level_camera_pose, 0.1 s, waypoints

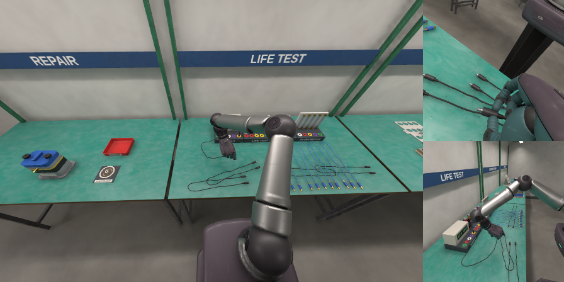R 125 682 499, 24 97 6, 26 -1 -97, 1, tips 17 36 106, 18 58 108, 7 45 62, -10 43 56, -22 42 51. Base. Camera 786, 0 74 67, 100 0 0
R531671375524597506526499403001t500500500i500500500m500500500r500500500l500500500 B500500500

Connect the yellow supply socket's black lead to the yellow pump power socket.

R536668377513599500510499401000t501505498i501494497r500499500 B500500499
